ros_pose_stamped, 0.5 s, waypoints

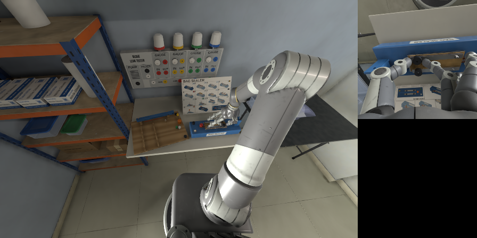R 548 -169 953, 1 0 -100, 1 100 0, 27, tips 0 -27 176, 30 117 163, 0 23 178, -30 115 165. Base. Camera 15 158 1683, 61 1 -79, 2 -100 0
pose: {position: {x: 0.5476, y: -0.1689, z: 0.9532}, orientation: {x: 0.003, y: 1.000, z: -0.001, w: 0.003}}
gripper: {position: 0.0265}
thumb: {thumb_x: 0.0000, thumb_y: -0.0270, thumb_z: 0.1756}
index: {index_x: 0.0303, index_y: 0.1170, index_z: 0.1630}
middle: {middle_x: 0.0000, middle_y: 0.0228, middle_z: 0.1779}
ring: {ring_x: -0.0303, ring_y: 0.1146, ring_z: 0.1652}
base: {forward: 0.0000, left: 0.0000, turn_left: 0.000}

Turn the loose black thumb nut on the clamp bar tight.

pose: {position: {x: 0.5471, y: -0.1687, z: 0.9505}, orientation: {x: -0.470, y: 0.883, z: 0.000, w: 0.002}}
gripper: {position: 0.0197}
thumb: {thumb_x: 0.0000, thumb_y: -0.0231, thumb_z: 0.1755}
index: {index_x: 0.0303, index_y: 0.1247, index_z: 0.1565}
middle: {middle_x: 0.0000, middle_y: 0.0198, middle_z: 0.1779}
ring: {ring_x: -0.0303, ring_y: 0.1243, ring_z: 0.1573}
